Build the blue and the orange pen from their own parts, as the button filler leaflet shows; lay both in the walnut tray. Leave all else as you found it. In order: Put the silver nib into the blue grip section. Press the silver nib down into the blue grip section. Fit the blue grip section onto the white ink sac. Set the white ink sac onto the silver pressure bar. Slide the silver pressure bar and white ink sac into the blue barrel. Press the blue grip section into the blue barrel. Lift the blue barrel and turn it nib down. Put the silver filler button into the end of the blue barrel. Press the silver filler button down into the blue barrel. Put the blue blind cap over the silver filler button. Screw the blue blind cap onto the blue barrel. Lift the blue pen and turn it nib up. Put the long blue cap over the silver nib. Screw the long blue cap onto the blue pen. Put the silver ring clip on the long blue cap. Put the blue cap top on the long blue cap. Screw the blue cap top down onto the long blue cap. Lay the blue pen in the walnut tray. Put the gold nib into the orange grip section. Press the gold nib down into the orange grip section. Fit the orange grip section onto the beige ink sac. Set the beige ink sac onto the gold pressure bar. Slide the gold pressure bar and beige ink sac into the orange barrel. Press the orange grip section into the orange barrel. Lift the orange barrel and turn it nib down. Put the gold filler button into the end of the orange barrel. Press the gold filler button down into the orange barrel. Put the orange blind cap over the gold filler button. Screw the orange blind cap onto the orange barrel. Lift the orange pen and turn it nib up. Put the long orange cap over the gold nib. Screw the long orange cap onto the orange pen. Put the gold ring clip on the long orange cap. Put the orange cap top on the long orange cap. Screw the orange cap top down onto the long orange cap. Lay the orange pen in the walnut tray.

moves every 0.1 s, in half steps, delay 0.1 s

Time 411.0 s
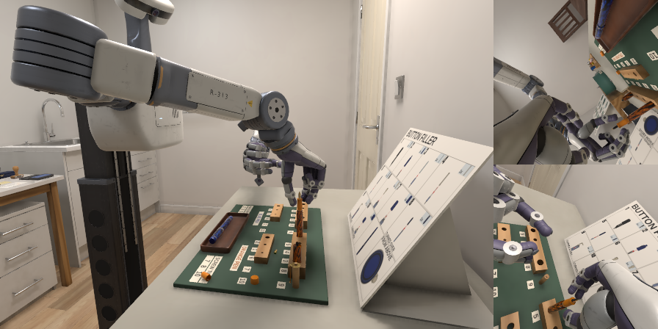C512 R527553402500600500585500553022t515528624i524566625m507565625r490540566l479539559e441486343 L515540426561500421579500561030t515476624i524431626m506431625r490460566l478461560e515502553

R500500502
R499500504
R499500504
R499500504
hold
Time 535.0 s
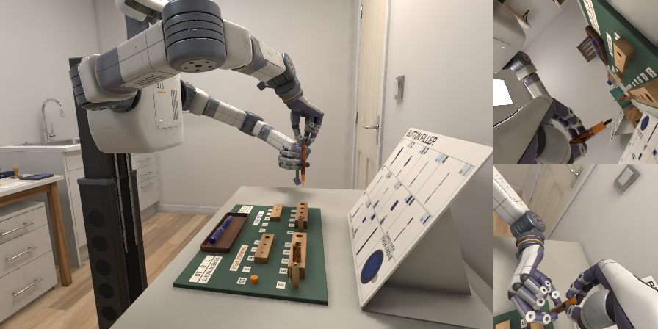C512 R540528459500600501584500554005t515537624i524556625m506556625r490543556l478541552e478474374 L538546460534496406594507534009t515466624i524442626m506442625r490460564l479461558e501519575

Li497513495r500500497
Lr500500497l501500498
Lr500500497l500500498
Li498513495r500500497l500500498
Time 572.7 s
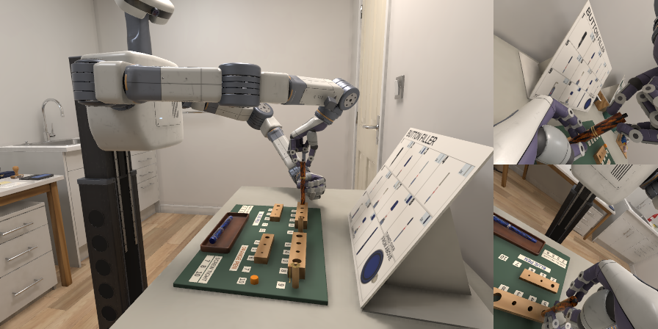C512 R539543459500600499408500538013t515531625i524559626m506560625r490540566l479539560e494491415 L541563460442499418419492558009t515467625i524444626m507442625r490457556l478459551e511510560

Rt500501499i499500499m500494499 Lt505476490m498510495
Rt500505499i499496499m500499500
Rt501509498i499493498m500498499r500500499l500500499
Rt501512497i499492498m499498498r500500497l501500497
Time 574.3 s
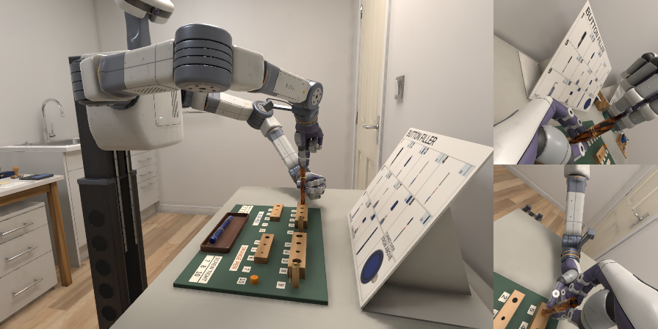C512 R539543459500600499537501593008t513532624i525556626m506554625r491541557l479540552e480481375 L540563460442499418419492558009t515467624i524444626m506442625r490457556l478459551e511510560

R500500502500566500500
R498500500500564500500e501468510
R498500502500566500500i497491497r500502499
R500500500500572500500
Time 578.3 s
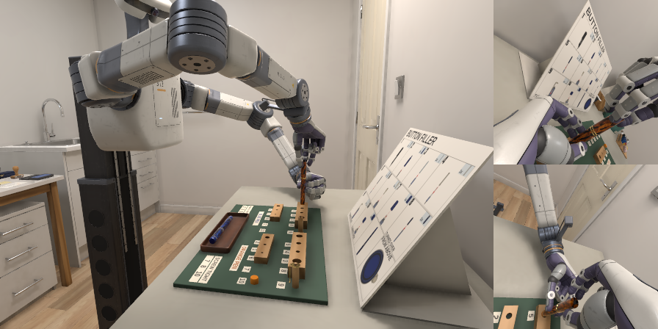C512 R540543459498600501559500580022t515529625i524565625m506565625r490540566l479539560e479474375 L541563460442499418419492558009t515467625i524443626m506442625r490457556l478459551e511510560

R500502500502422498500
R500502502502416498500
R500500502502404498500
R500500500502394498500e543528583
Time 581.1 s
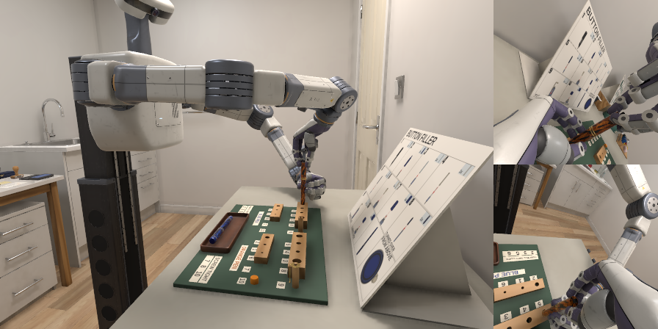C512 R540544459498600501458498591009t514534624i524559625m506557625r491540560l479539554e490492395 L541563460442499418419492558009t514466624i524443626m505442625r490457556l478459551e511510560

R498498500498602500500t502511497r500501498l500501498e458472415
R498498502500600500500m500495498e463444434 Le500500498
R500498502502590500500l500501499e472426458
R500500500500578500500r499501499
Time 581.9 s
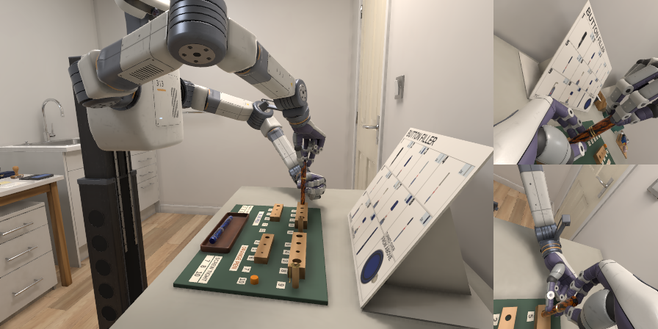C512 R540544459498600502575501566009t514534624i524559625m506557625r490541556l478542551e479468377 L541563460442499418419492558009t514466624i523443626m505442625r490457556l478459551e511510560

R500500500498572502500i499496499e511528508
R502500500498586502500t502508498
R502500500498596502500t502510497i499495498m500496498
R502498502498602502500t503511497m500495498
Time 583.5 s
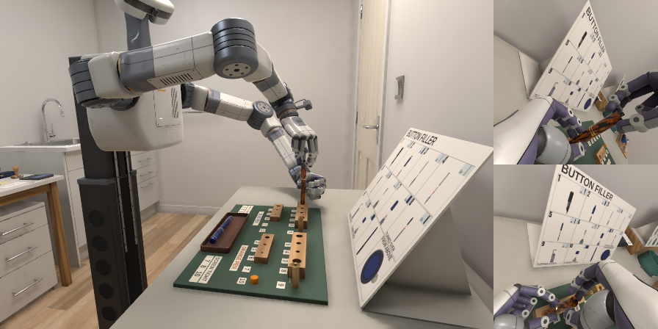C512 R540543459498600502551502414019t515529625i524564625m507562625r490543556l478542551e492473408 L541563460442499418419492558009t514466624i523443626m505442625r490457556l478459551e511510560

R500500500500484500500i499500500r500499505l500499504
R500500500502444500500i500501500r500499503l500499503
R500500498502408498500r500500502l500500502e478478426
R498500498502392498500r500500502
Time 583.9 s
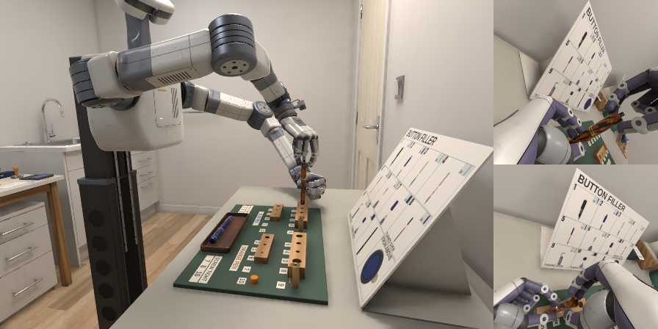C512 R540543459498600502571503430021t515529625i524564625m507565625r490541561l478540555e492472404 L541563460442499418419492558009t514466624i523443626m505442625r490457556l478459551e511510560

R498500498502388498500r500500502l501500502e465490408
R500500500504388499500r500500502
R500500500504392499500r500500502l500500502e461504420
R498500500504404499500r500500502l500500502
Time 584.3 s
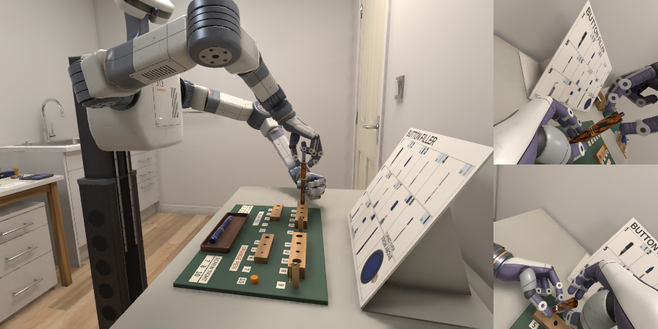C512 R540543459497600501600503502021t515529625i524565625m507565625r490541564l479540557e485470386 L541563460442499418419492558009t514466624i523443626m505442625r490457556l478459551e511510560

R498500500502414498500e475496460
R502500500502438498500r500499501
R504498501502472498500r500499501
hold
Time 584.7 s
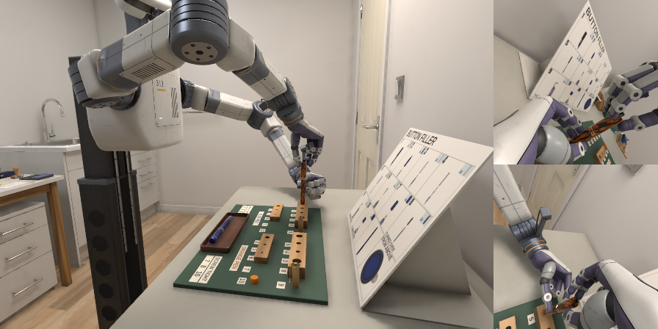C512 R540543459498600501585501553021t515529625i524565625m507565625r490540566l478540559e480470377 L541563460442499418419492558009t514466624i523443626m505442625r490457556l478459551e511510560

hold
R498502500500498500500
R498502500500486500500e498498498
R500502502500470500500
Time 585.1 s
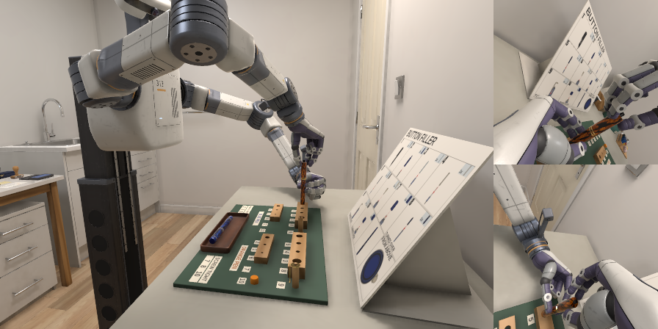C512 R540544459498600501582501557021t515529625i524565625m507565625r490540566l478540559e479470377 L541563460442499418419492558009t514466624i523443626m505442625r490457556l478459551e511510560

R502500502500452498500
R500500500500442498500
R500500498500436498500
R500502498502428500500
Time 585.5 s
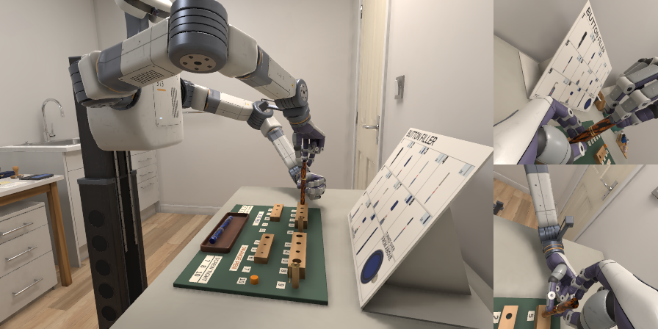C512 R540543459498600500555501584021t515529625i524565625m507565625r490540566l478540559e479477375 L541563460442499418419492558009t514466624i523443626m505442625r490457556l478459551e511510560

R500502500502422500500
R500500502502414498500
R500500502502404498500
R500500500502394498500
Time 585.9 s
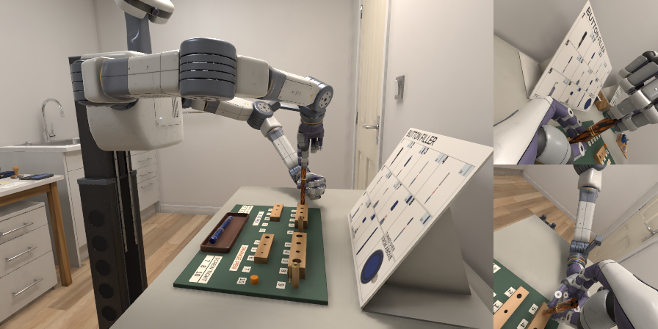C512 R540544459498600501506499600021t515529625i524565625m507565625r490540566l478540559e482487378 L541563460442499418419492558009t514466624i523443626m505442625r490457556l478459551e511510560

R500500500500388498500e548510604
R500502500500388498500
R502500502500386498500
R500500502500392498500
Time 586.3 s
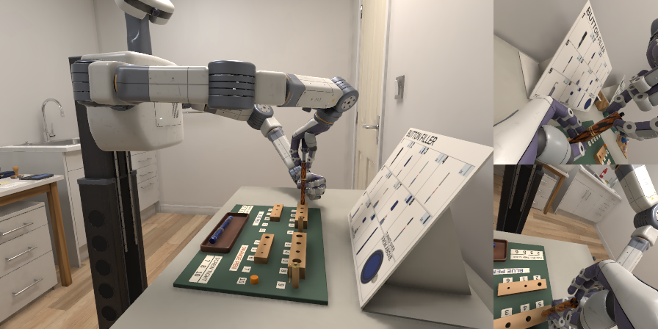C512 R540544459498600502432498573021t515529625i524565625m507565625r490540566l478540559e491492397 L541563460442499418419492558009t514466624i523443626m505442625r490457556l478459551e511510560

R500498500498428500500
R500498498496470499500
hold
Rt500506500i500496500m500495500
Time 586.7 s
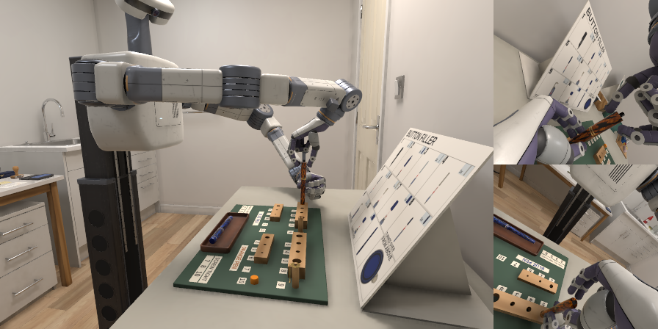C512 R540544459498600501408498539021t515529625i524565625m507565625r490540566l478540559e494492416 L541563460442499418419492558009t514466624i523443626m505442625r490457556l478459551e511510560

hold
Rt500506500i500495500m500495500
Rt500501500i500495500m500495500
Ri500495500m500495500
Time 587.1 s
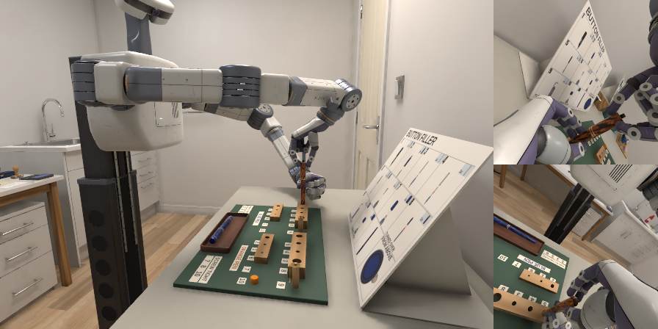C512 R540544459498600501408498539012t515533625i524560625m507559626r490540566l478540559e494491416 L541563460442499418419492558009t514466624i523443626m505442625r490457556l478459551e511510560

Ri499495500m500500499
Rt500505499i499499500m500499499
Rt501511497i499499499m499497499r500500499l501500499
Rt501513496i499497498m499495498r500500497l501500497
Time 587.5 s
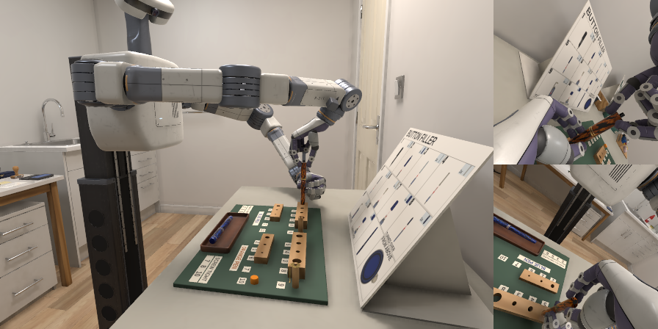C512 R540544459498600501408498539011t515532625i524558626m507558625r490540566l478540559e494491416 L541563460442499418419492558009t514466624i523443626m505442625r490457556l478459551e511510560

Rt501511497
R500500500500504500500i499495498m500495498r500500497
R500500500500540500500r500500497l500500498e497498453
R500500500500584500500l500500498
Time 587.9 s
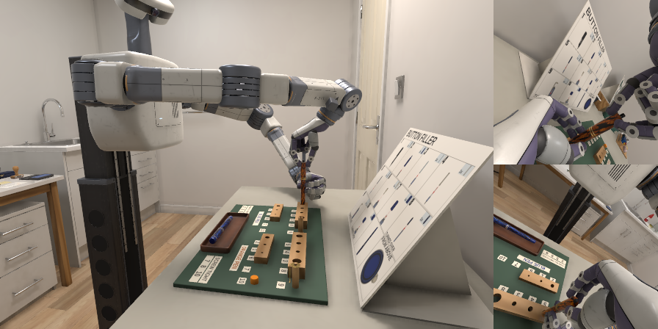C512 R540544459498600501410498543009t515534625i524558625m506558625r490540563l479540556e494491416 L541563460442499418419492558009t514466624i523443626m505442625r490457556l478459551e511510560

R501500496500610500500r500500497l500500498e471506368
R499500496500616502500t502512497i499495499m500494498r500500497l500501498
R498498500500616502500t502513496i499494498l500501498e454490382
R500498502500614500500m500493497r500501498l500501498
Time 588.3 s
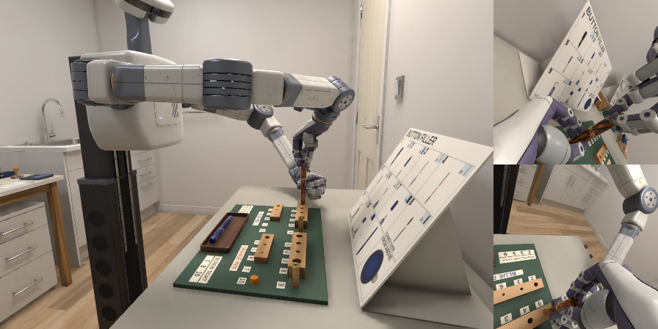C512 R540544458498600500464499593009t514534625i524558625m506558625r490540559l479540554e489492393 L541563460442499418419492558009t514466624i523443626m505442625r490457556l478459551e511509560

R500498502500604500500r500501498l500501498e461454422
R500498502500592500500e471434451
R500498502500584500500r500501499
R500500502500574500500
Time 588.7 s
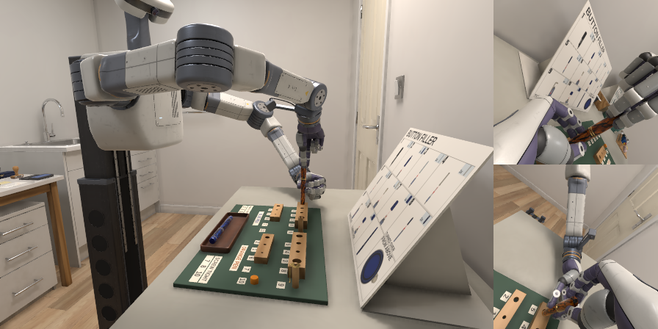C512 R540544459498600500535501594008t514534625i524558625m507558625r490541557l478541551e481483377 L541563460442499418419492558009t514466624i523443626m505442625r490457556l478459551e511510560

R500498500500566500500e491426505
R498500500500562500500r499501499
R498500502500564500500e500468512
R498500502500570502500e507512507
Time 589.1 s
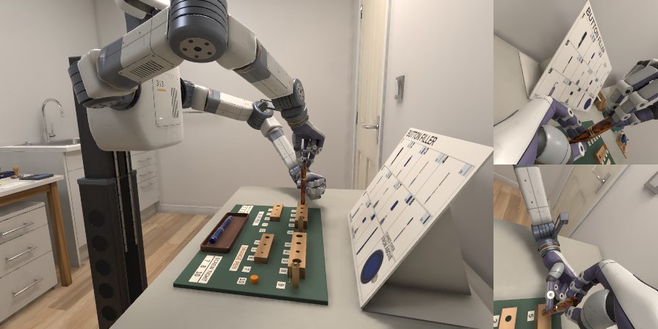C512 R540544459498600500575501566008t514534625i524558625m507558625r490542556l478542551e479468377 L541563460442499418419492558009t514466624i523443626m505442625r490457556l478459551e511510560

R502500500500574500500e512546502
R504500501498584500500e521546519
R502500500498600502500
R502498502498590500500
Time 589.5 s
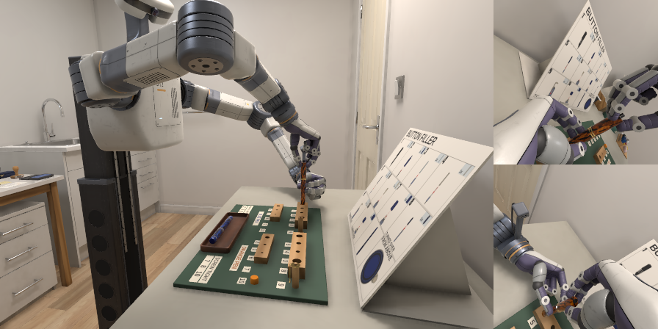C512 R540544459498600501599502516008t514534625i524558625m507558625r490542556l478542551e482474379 L541563460442499418419492558009t514466624i523443626m505442625r490457556l478459551e511510560

R500498502498552500500
hold
hold
hold
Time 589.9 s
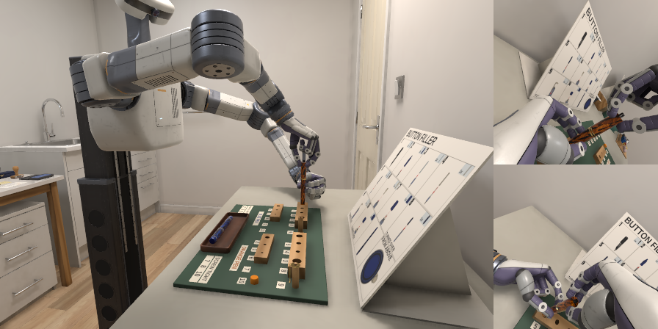C512 R540544459498600501599502483008t513535624i524557625m507558626r490542556l478542551e486475386 L541563460442499418419492558009t514466624i523443626m505442625r490457556l478459551e511510560

hold
Rt505513496r500501500
R502498502
hold
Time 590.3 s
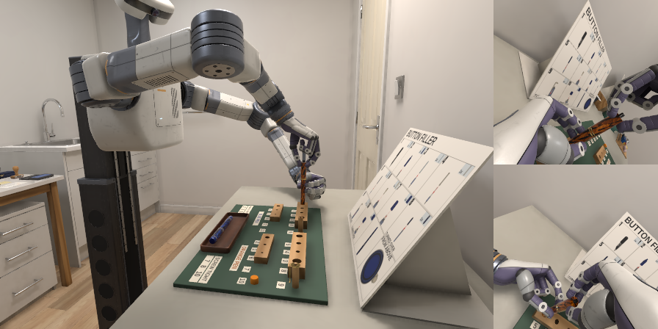C512 R540544459498600501599502483008t513535625i524557625m507558626r490542556l478542551e486475387 L541563460442499418419492558009t514466624i523443626m505442625r490457556l478459551e511510560

R500498502
hold
hold
hold
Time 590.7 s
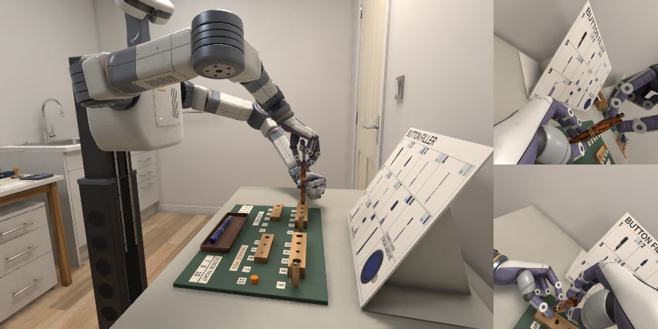C512 R540544459498600501599502483009t513534625i524557625m507558626r490543556l478542551e486475387 L541563460442499418419492558009t514466624i523443626m505442625r490457556l478459551e511510560

R500500500500524500500
R500500498500548500500t506513496m499491496
R500498500498560500500e519502547
R500498502498558502500 Lt503477491i498513495m500511495
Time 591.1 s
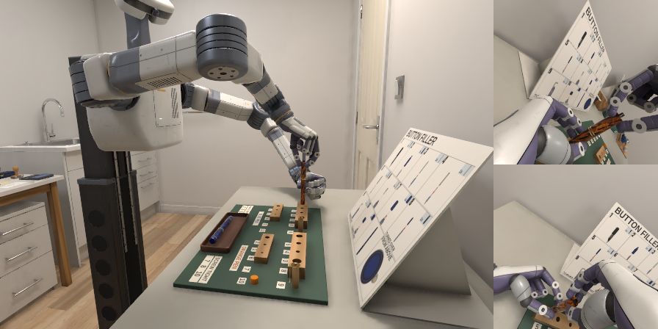C512 R540544459499600501593502463008t513534625i524557625m507558626r490543556l478542551e488476390 L541563460442499418419492558009t514466624i523443626m505442625r490457556l478459551e511510560

R500498502498536500500
R500500500500514500500
hold
hold
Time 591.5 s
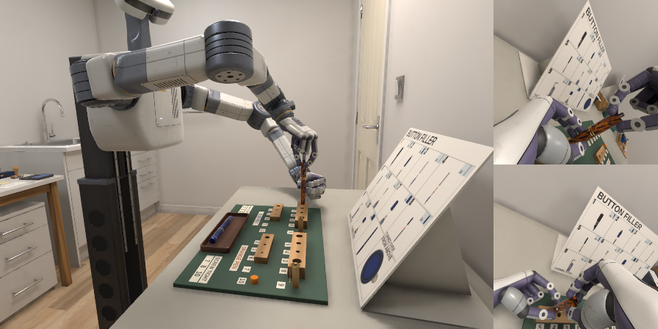C512 R540544459499600501582502443008t513535625i524557625m507558626r490543556l478542551e490477397 L541563460442499419419492558009t514465624i523443626m506441626r490457556l478459551e511510560

hold
hold
R500498500500536500500e510500532
R500498500498564500500t507513496
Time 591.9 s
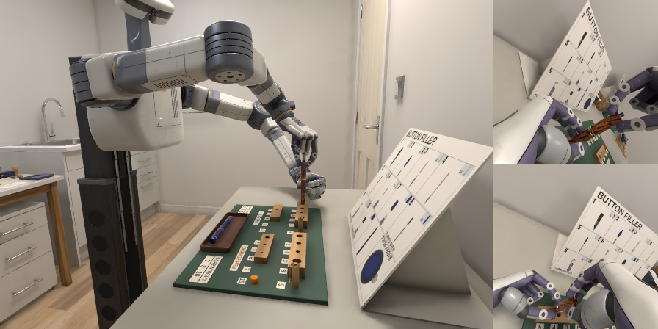C512 R540544459498600501581502441008t513535625i524557625m507558626r490543556l478542551e490477397 L541563460442499418419492558009t514465624i523442626m506441626r490457556l478459551e511510560

R500500502498550502500
R500500502
R500498498500504500500t509514496
R498498498
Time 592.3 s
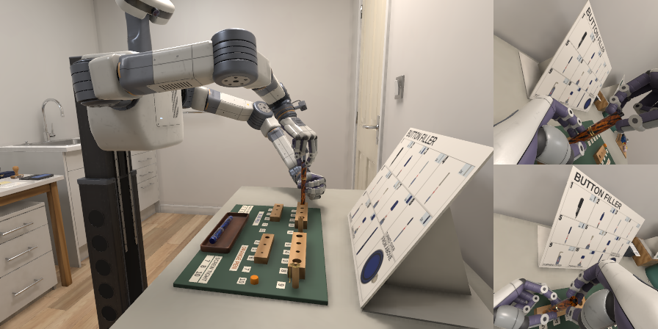C512 R540544459498600501561502421008t513535624i524558625m506557625r490543556l478542551e492478404 L541563460442499419419492558009t514465624i523442626m506441626r490457556l478459551e511510560

hold
hold
R502500500500528500500t509515495i498492498 Lt503479492i498515494m500512493
R500500500500552500500t509516495
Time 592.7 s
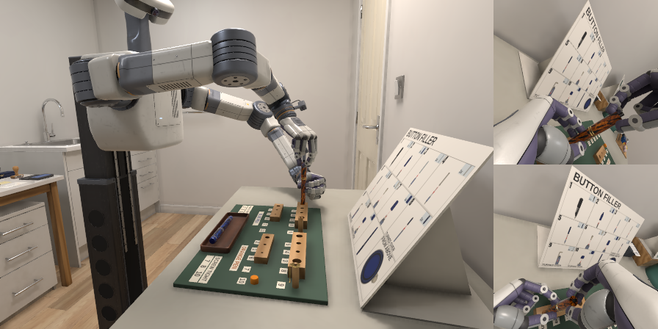C512 R540544459499600501560501420008t513535625i524558625m506557625r490543556l478542551e492478404 L541563460442499418419492558009t514465624i523442626m506441626r490457556l478459551e511510560

R500500502500540502500i498492497m499492496
R500500502500516502500
hold
hold
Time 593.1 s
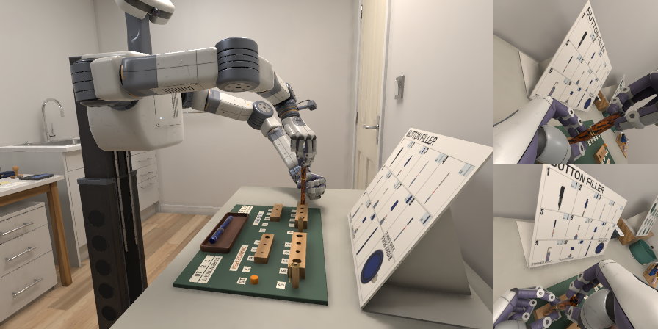C512 R540544459498600501540502408008t514535625i524557625m506557625r490543556l478542551e494481409 L541563460442499419419492558009t515466624i525443626m507441625r490457556l478459551e511510560

hold
hold
R502500498e500490502
Re500490502
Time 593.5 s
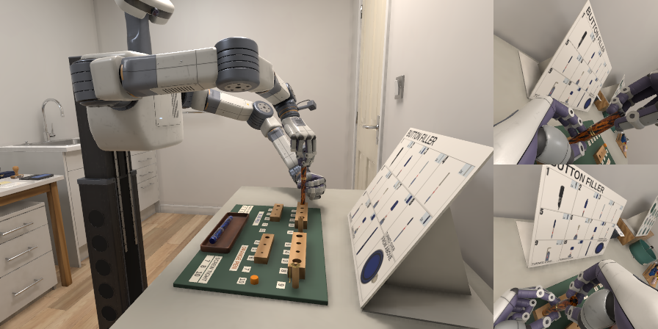C512 R540544459498600501540502408007t514535625i524557625m506557625r490543556l478542551e494481409 L541563460442499419419492558009t515466624i525443626m507441625r490457556l478459551e511510560

hold
Lt504478492
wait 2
Rt504508498i499496499m500496498
Rt500499500i500499500m500499500
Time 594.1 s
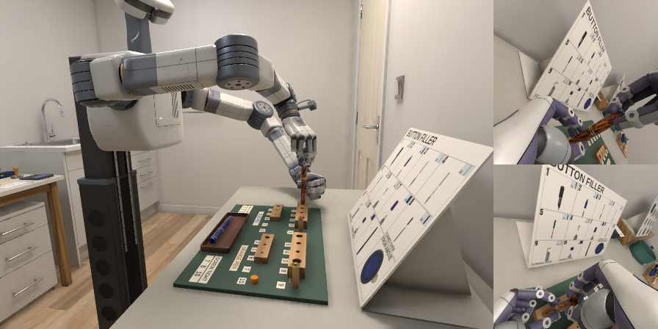C512 R540543459498600501540502408007t514535625i524557625m506557625r490543556l478542551e494479409 L541563460442499419419492558009t515466624i525443626m507441625r490457556l478459551e511510560

Rt500498500i500502500m500502500
Rt501496500i500505500m500504500
Rt502492500i501510500m500509500r500499502l500499501
Ri499510500m500509500r500499504l500499504
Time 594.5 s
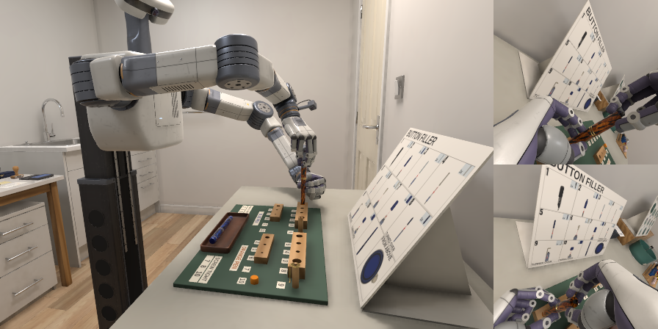C512 R540544459498600501540502408014t513531625i525561625m506561625r490543556l478542551e494479409 L541563460442499418419492558009t515466624i525443626m507442625r490457556l478459551e511510560

Rt501495500i499505500m500505500l500499503
Rt501499500r500499506l501499505
Rr500499505l501499504
Rr500499505l501499504
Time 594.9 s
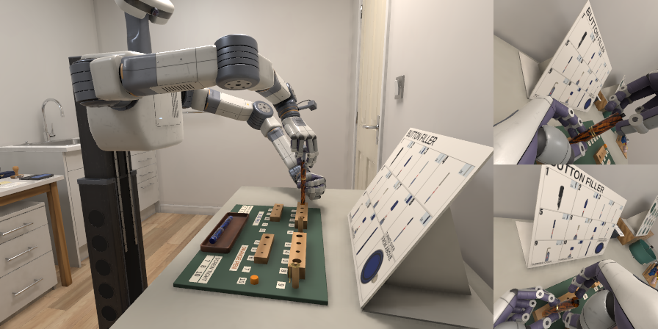C512 R540544459498600501540502408027t515525625i524568625m506567625r490541561l478540555e494479410 L541563460442499418419492558009t515466624i525444626m507442625r490457556l478459551e511510560

Rr500500502 Lm499510496
Rr500500501
R500496500r500500501l500500501
R500492500
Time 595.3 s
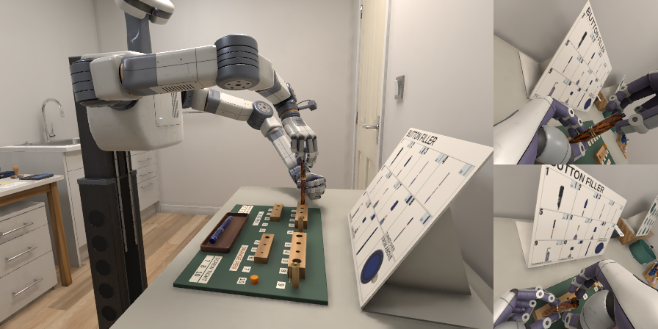C512 R540544459498600501540502408027t515526625i524568625m506567625r490541565l479539559e494479410 L541563460442499418419492558009t515466624i525444626m507442625r490457556l478459551e511510560

R500482500500498500500
R500470500500492500500
R500466500498476498500
R500466500498452498500
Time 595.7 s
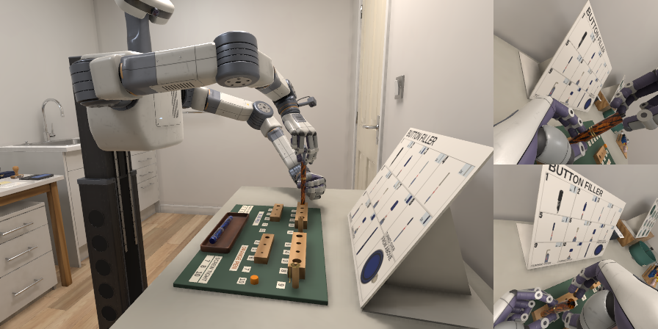C512 R540539459498600501544502410027t515526625i524568625m506567625r490540566l479539560e493476408 L541563460442499418419492558009t515466624i525444626m507442625r490457556l478459551e511510560

R498474498500444498500
R498480498500452498500
R500488500500468498500
hold
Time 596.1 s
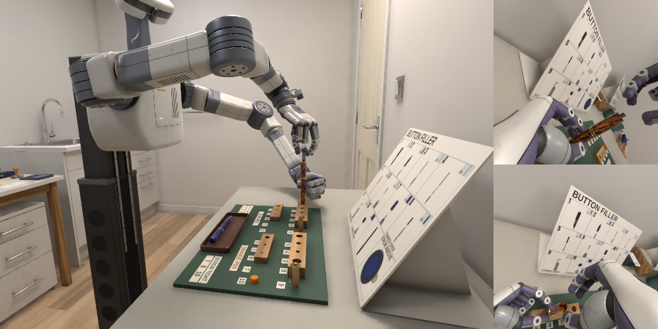C512 R540534459500600500570500429027t515526625i524568625m506567625r490540566l479539560e491473401 L541563460442499418419492558009t515466624i525444626m507442625r490457556l478459551e511510560

R500500502500496500500 Lt505477492i496515494
hold
hold
hold
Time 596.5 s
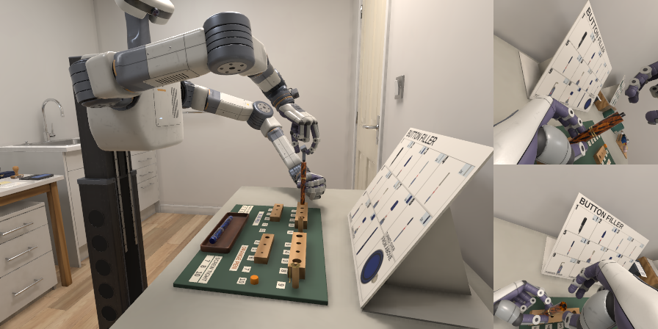C512 R540534459500600500575500434027t515526625i524568625m506567625r490540566l479539560e490472399 L541563460442499418419492558009t516467625i524444626m507443625r490457556l478459551e511510560

Rt500499500i500502501m500499499
Rt500490502i499512503m500489492
Rt500477501i497526502m499479475
Rt500468499i493532498m500479461
